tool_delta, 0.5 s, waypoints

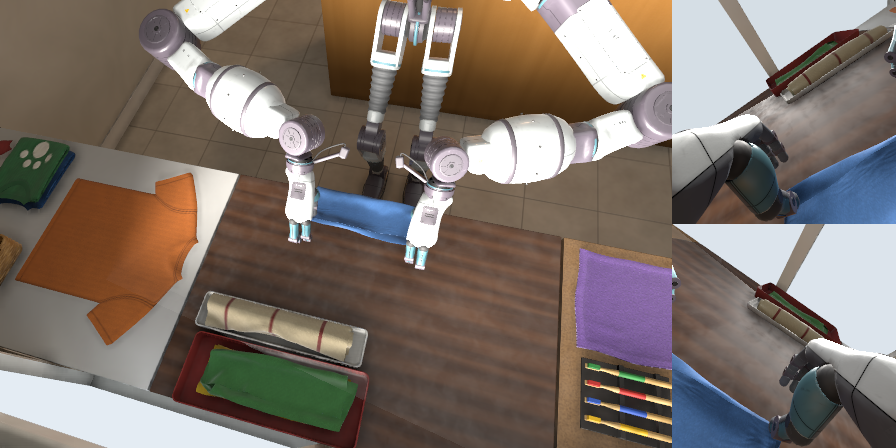R -135 986 498, 0 100 2, -26 2 -97, 50, tips 21 22 153, 30 93 155, 6 93 155. L 139 988 428, 1 100 1, 25 -2 97, 50, tips 22 -23 154, 30 -94 154, 6 -93 155. Base. Camera 1812, -6 89 45, 100 7 0

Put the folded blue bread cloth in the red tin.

R500481473484500500500 L499519472516500500501t500500500i500500501m501500500 B500500500
